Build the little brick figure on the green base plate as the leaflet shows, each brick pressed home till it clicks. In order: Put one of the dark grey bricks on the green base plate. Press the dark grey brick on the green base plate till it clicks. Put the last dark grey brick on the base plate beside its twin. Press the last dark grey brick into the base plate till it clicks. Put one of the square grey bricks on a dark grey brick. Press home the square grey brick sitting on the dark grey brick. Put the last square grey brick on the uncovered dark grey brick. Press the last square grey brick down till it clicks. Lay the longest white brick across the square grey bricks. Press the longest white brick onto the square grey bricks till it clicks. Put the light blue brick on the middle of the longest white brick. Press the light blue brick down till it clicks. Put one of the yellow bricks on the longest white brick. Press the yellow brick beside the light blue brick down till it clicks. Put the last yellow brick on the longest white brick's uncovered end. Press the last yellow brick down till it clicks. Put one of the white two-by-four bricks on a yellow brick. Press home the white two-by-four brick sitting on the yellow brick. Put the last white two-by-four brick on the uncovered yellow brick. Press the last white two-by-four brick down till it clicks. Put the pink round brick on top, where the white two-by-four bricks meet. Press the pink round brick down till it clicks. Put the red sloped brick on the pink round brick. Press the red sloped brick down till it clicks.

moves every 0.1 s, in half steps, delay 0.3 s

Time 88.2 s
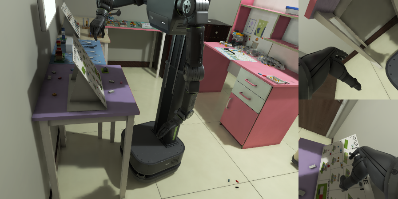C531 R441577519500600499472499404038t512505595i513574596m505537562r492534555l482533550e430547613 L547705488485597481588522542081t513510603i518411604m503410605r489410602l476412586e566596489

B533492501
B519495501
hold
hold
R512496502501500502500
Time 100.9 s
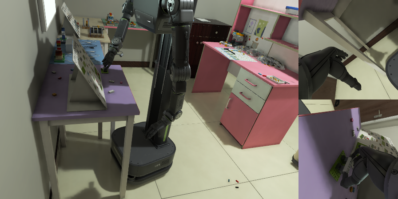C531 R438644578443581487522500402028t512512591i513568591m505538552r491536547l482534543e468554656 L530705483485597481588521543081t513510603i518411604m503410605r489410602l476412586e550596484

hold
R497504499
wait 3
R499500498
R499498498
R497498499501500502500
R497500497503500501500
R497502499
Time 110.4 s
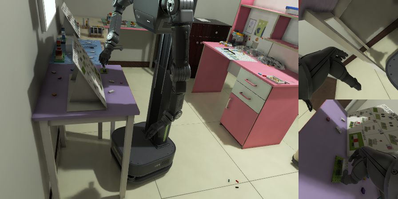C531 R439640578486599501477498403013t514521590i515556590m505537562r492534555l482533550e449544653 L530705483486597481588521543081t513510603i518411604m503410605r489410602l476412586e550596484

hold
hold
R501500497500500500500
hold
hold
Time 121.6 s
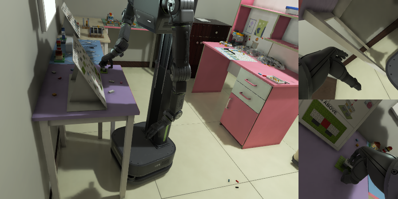C531 R442644576497600500402497479015t514520591i515558586m505536562r492534555l482533550e469566648 L530705483485597481588522543081t513510603i518411604m503410605r489410602l476412586e550596485

R507494501i498504509
R505484502
R503484501i499502505
R501488502
Ri501498498
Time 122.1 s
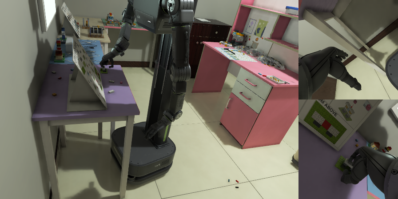C531 R443641575499600500402499479017t514520591i513561595m505536562r492534555l482533550e469565649 L530705483485597481588521543081t513510603i518411604m503410605r489410602l476412586e550596485

Ri501497495
hold
hold
R481484497500488504500t500499500
R461472494499478509500
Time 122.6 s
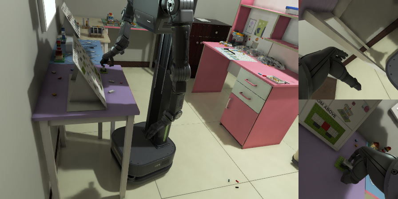C531 R444640576500600501402500479016t514520591i514559593m505536562r492534555l482533550e468564650 L530705483486597481588521543081t513510603i518411604m503410605r489410602l476412586e550596484

R434474492498468516500
R416488490496466523500
R416500489493464526500
R426502489490464528500
R441502492488464529500
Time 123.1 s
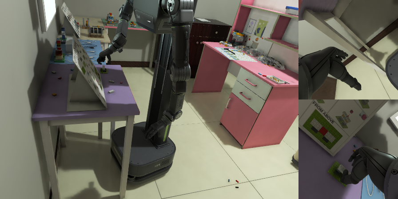C531 R434636575492600499407492464017t514519591i514559592m505536562r492534555l482533550e461559651 L530705483486597481588521543081t513510603i518411604m503410605r489410602l476412586e550596485

R450500494487462527500
R457500496486462525500
R458498497487462522500
R459498499490460519500
R458496504495458515500
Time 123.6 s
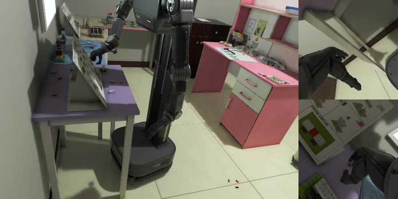C531 R420637572474596486424471442017t514519591i514559592m505536562r492534555l482533550e457556651 L530705483486597481588521543081t513510603i518411604m503410605r489410602l476412586e550596485

R460494507500456511500e491484506
R461492509507456506500e486484503
R454492508513460499500e473484498
R442494502519464493500e464490486
R424502494526474485500e481530475
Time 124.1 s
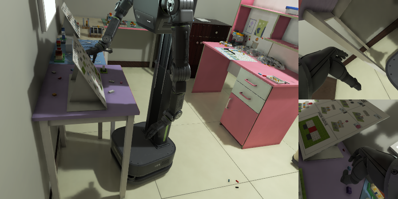C531 R411635572471592473449462423017t514519591i514559592m505536562r492534555l482533550e456553652 L530705483486597481588521543081t513510603i518411604m503410605r489410602l476412586e550596484

R410512485530486477500e485562458
R403520479533500469500
R406526475532506468500
R425534474526504472500
R449540480518500480500
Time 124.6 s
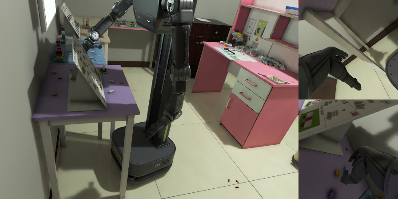C531 R395637571486598486460482410017t514519591i514559592m505536562r492534555l482533550e451560646 L530705483486597481588521543081t513510603i518411604m503410605r489410602l476412586e550596484

R473530487
R491516493503498497500
R499504498
hold
hold
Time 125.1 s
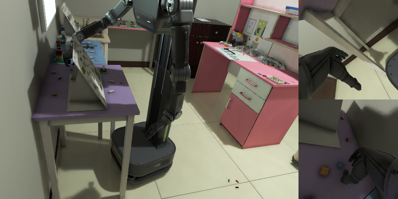C531 R384644567500600499458499409017t514519591i514559592m505536562r492534555l482533550e444570633 L530705483486597481588521543081t513510603i518411604m503410605r489410602l476412586e550596484

hold
hold
hold
R504498500
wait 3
R507508495503500501500
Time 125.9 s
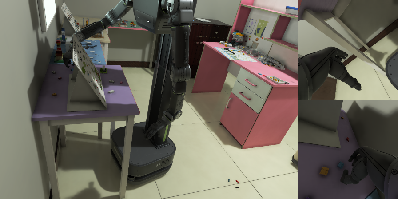C531 R385644568500600499458499409017t514519591i514559592m505536562r492534555l482533550e444570634 L530705483486597481588521543081t513510603i518411604m503410605r489410602l476412586e550596484

R513520488503498501500
R514526486
R511526489
R508522493
R504518499
hold
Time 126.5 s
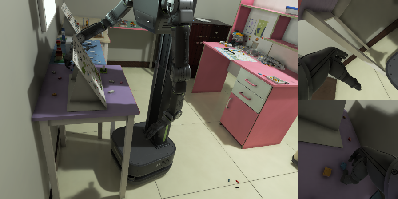C531 R386647566500600500459500409017t514519591i514559592m505536562r492534555l482533550e444572632 L530705483486597481588521543081t513510603i518411604m503410605r489410602l476412586e550596484

R502504499
hold
Ri500501500
hold
Ri500501500
Rt501505500i501495500
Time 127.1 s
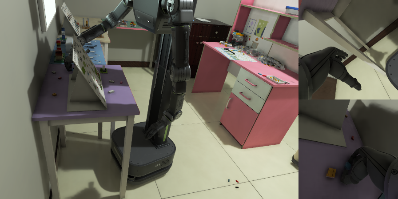C531 R387650566500600500459499409017t514519591i514559591m505536562r492534555l482533550e445573631 L530705483486597481588521543081t513510603i518411604m503410605r489410602l476412586e550596484

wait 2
Rt500502500i500495500
Rt500502500i500495500
Rt500502500i500495500
Rt500503500i501495500
Rt500500499i500499499
